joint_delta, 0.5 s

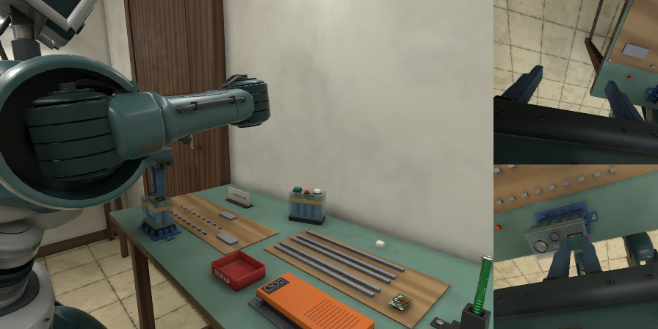R joints 96 -8 -92 101 -85 86 -71, 277 123 121, -1 0 -100, -1 -100 0, 19. L joints 83 94 -75 108 -87 98 -166, 339 491 153, 0 1 -100, 1 -100 -1, 96. Torso joints 344. Base. Camera -14 -620 347, 61 76 -21, 78 -63 -3

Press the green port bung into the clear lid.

R488499484498486489498493 L499499499498500500499500 B500500500
